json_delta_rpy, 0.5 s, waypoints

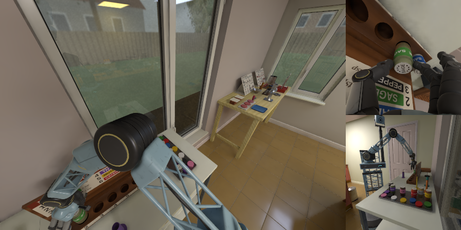R 143 775 138, -3 25 -97, -100 -1 3, 48, tips 0 -37 175, 30 95 176, 0 34 177, -30 99 175. Base. Camera 27 218 929, 81 14 -57, 17 -99 0

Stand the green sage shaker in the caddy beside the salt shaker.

{"arm": {"position": {"x": -1.3, "y": 0.6, "z": -29.8}, "rotation": {"roll": -0.1, "pitch": -0.3, "yaw": 0.0}, "grip": 0.22, "thumb": {"thumb_x": 0.0, "thumb_y": 19.2, "thumb_z": -4.9}, "index": {"index_x": 0.0, "index_y": -0.4, "index_z": 0.2}, "middle": {"middle_x": 0.0, "middle_y": -27.9, "middle_z": -8.9}, "ring": {"ring_x": 0.0, "ring_y": 0.4, "ring_z": -0.1}}, "base": {"forward": 0.3, "left": 0.0, "turn_left": 0.0}}
